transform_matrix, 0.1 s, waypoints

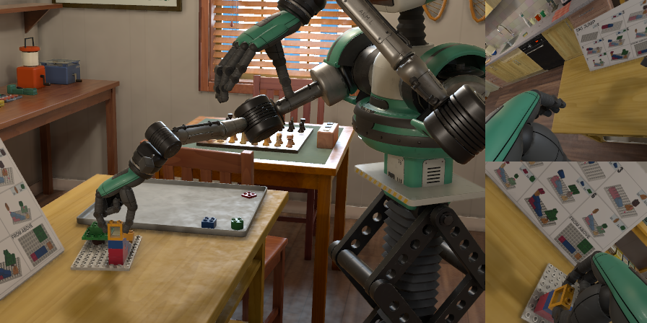R 658 -63 92, 0 -2 -100, 95 -31 0, 16, tips 15 25 124, 16 67 125, 6 45 62, -10 43 56, -22 42 51. L 459 291 440, 0 0 -100, -100 0 0, 96, tips 15 12 123, 21 -106 124, 4 -106 125, -13 -107 122, -28 -104 102. Base. Camera 806 1404 637, -27 -93 -26, -96 28 2
right matrix: 0.313 0.950 -0.005 0.658 0.950 -0.313 -0.023 -0.063 -0.024 0.003 -1.000 0.092; gripper: 0.016; thumb: 0.015 0.025 0.124; index: 0.016 0.067 0.125; middle: 0.006 0.045 0.062; ring: -0.010 0.043 0.056; little: -0.022 0.042 0.051
left matrix: 0.001 -1.000 -0.002 0.459 -1.000 -0.001 -0.002 0.291 0.002 0.002 -1.000 0.440; gripper: 0.096; thumb: 0.015 0.012 0.123; index: 0.021 -0.106 0.124; middle: 0.004 -0.106 0.125; ring: -0.013 -0.107 0.122; little: -0.028 -0.104 0.102
base: 0.000 0.000 0.000

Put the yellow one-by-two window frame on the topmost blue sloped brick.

right matrix: 0.302 0.953 -0.009 0.659 0.953 -0.302 -0.019 -0.063 -0.021 -0.003 -1.000 0.090; gripper: 0.018; thumb: 0.015 0.023 0.124; little: -0.021 0.041 0.051
left matrix: 0.001 -1.000 -0.001 0.459 -1.000 -0.001 -0.001 0.290 0.001 0.001 -1.000 0.440
